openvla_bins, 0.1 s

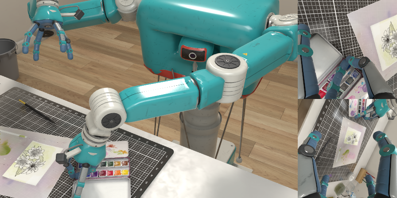R -277 -128 960, 5 100 -8, -68 -3 -73, 124, tips 0 -69 124, 68 0 123, 0 68 123, -68 0 123. L -175 181 833, -41 75 52, -90 -27 -34, 0, tips 0 6 123, 86 0 116, 0 -4 123, -86 0 116. Camera 662, -1 -81 -59

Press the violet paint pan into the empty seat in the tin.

128 128 128 128 128 128 252 128 128 128 128 128 128 128 128 128 128 128 128 127 129 128 128 127 129 0 128 128 128 128 128 128 128 128 128 128 128 128
